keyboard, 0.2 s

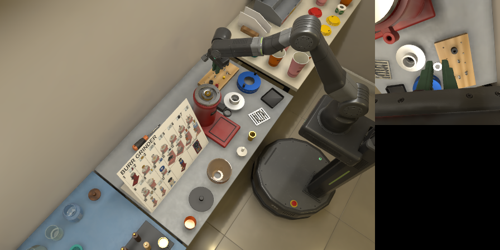R 185 1203 971, 0 100 0, -63 0 78, 14. Base. Camera 1450, 3 88 47, 100 -3 0

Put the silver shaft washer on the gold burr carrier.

> a14 r32 s44 q4 x4
